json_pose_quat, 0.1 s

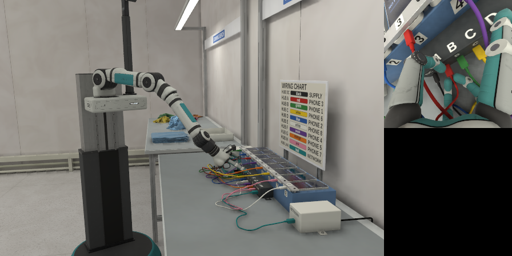R 700 471 876, 27 65 -71, -27 -65 -71, 24, tips 0 -20 132, 109 -35 133, 12 16 132, -11 16 132, -110 -36 132. Base. Camera 1994 -514 1366, -86 49 -16, 50 87 -3
{"arm": {"position": [0.700, 0.471, 0.876], "rotation": [0.374, -0.906, 0.182, -0.076], "gripper": 0.024, "thumb": [0.000, -0.020, 0.132], "index": [0.109, -0.035, 0.133], "middle": [0.012, 0.016, 0.132], "ring": [-0.011, 0.016, 0.132], "little": [-0.110, -0.036, 0.132]}, "base": [0.000, 0.000, 0.000]}

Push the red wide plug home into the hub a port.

{"arm": {"position": [0.699, 0.469, 0.878], "rotation": [0.375, -0.905, 0.183, -0.075], "gripper": 0.032, "thumb": [0.000, -0.023, 0.133], "index": [0.113, -0.036, 0.129], "middle": [0.014, 0.019, 0.132], "ring": [-0.014, 0.020, 0.132], "little": [-0.114, -0.037, 0.128]}, "base": [0.000, 0.000, -0.001]}
